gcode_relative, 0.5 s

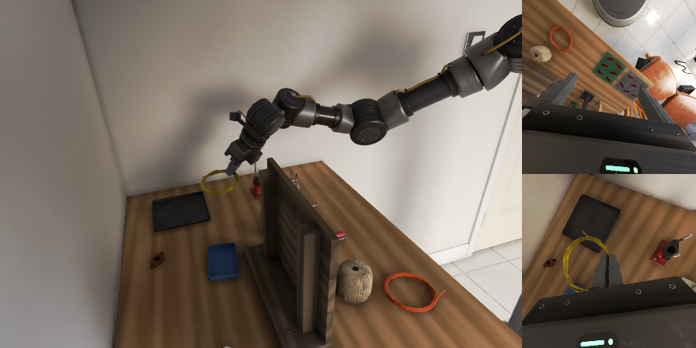R 537 -773 160, 20 -54 -82, -96 -26 -6, 3. L 457 -13 378, 0 0 -100, 0 100 0, 110. Base. Camera 1033 -63 597, -58 -67 -47, -74 67 -5

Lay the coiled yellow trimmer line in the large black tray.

T1 G91 G1 X6.7 Y-7.9 Z-0.5 A0.0 B3.2 C2.7 S0.2
